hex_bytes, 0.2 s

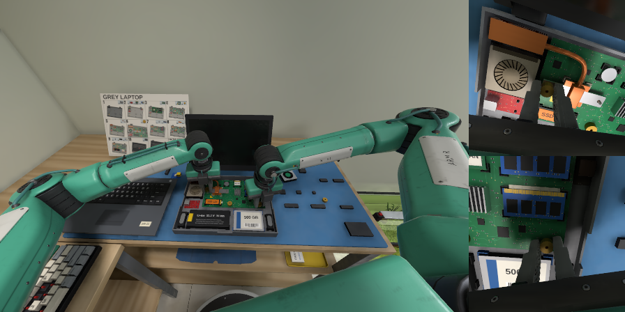R 91 503 311, -1 100 1, 98 1 22, 17. L -105 494 370, 0 100 0, 100 0 9, 17. Base. Camera 1334, 0 66 75, 100 0 0

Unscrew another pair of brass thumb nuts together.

8017FF8007F77E7249FFF80080180080F80524BFFF800800800
